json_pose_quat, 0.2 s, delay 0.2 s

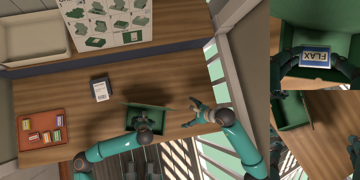R 618 -192 215, 8 29 -95, 94 -35 -3, 126, tips 0 -75 145, 12 74 146, -12 74 147. L 570 40 121, 27 0 -96, -3 -100 -1, 58, tips 0 39 145, 12 -33 146, -12 -38 147. Base. Camera 601 95 1089, 14 -1 -99, 2 -100 1
{"right": {"position": [0.618, -0.192, 0.215], "rotation": [0.100, -0.814, -0.561, -0.116], "gripper": 0.126, "thumb": [0.000, -0.075, 0.145], "index": [0.012, 0.074, 0.146], "middle": [-0.012, 0.074, 0.147]}, "left": {"position": [0.570, 0.040, 0.121], "rotation": [0.003, -0.991, 0.014, -0.135], "gripper": 0.058, "thumb": [0.000, 0.039, 0.145], "index": [0.012, -0.033, 0.146], "middle": [-0.012, -0.038, 0.147]}, "base": [0.000, 0.000, 0.000]}

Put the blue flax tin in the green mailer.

{"right": {"middle": [-0.012, 0.074, 0.146]}, "left": {"position": [0.573, -0.018, 0.055], "rotation": [-0.005, -0.990, 0.049, -0.134], "gripper": 0.043, "thumb": [0.000, 0.026, 0.143], "index": [0.012, -0.026, 0.145], "middle": [-0.012, -0.022, 0.144]}}
